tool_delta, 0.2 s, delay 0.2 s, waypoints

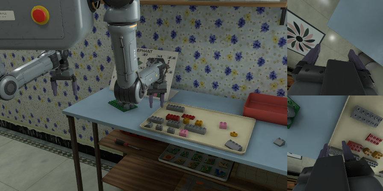R 58 557 1226, -1 100 0, 100 1 9, 44. L -409 496 1260, 0 100 0, 100 0 -8, 94. Base. Camera 626, 0 38 92, 100 1 0

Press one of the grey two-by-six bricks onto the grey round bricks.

R429566502499500455500 L500500500500500500500 B500500500
